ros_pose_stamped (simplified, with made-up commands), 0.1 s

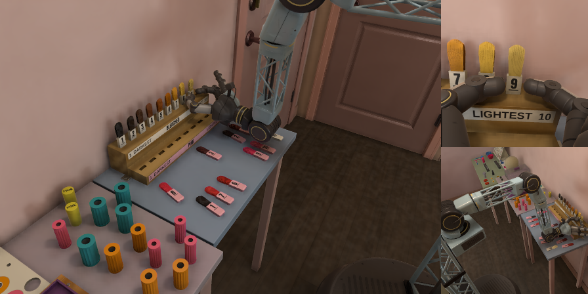R 849 -312 904, 93 -35 9, -35 -93 3, 23, tips 0 -24 158, 30 125 157, 0 22 161, -30 124 158. Camera 582 703 1464, 13 -79 -60, -98 -19 5
pose: {position: {x: 0.8487, y: -0.3125, z: 0.9043}, orientation: {x: 0.664, y: -0.110, z: 0.725, w: 0.143}}
gripper: {position: 0.0234}
thumb: {thumb_x: 0.0000, thumb_y: -0.0243, thumb_z: 0.1578}
index: {index_x: 0.0303, index_y: 0.1245, index_z: 0.1569}
middle: {middle_x: 0.0000, middle_y: 0.0224, middle_z: 0.1606}
ring: {ring_x: -0.0303, ring_y: 0.1238, ring_z: 0.1578}

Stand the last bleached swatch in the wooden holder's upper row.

pose: {position: {x: 0.8241, y: -0.3075, z: 0.9112}, orientation: {x: 0.695, y: -0.116, z: 0.696, w: 0.137}}
gripper: {position: 0.0239}
thumb: {thumb_x: 0.0000, thumb_y: -0.0242, thumb_z: 0.1578}
index: {index_x: 0.0303, index_y: 0.1248, index_z: 0.1566}
middle: {middle_x: 0.0000, middle_y: 0.0225, middle_z: 0.1606}
ring: {ring_x: -0.0303, ring_y: 0.1246, ring_z: 0.1571}
